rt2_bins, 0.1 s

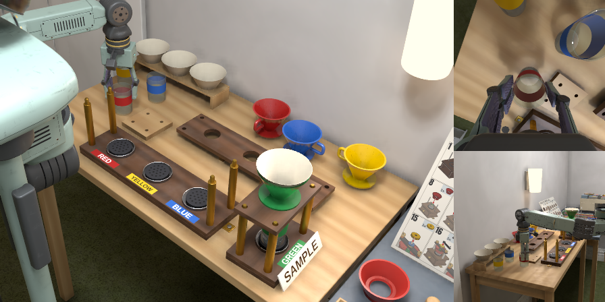R 645 263 68, 0 0 -100, 55 -83 0, 59. Base. Camera -180 -765 906, 62 48 -62, 65 -76 6

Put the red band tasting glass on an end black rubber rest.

0 128 128 128 128 128 128 147 128 128 128
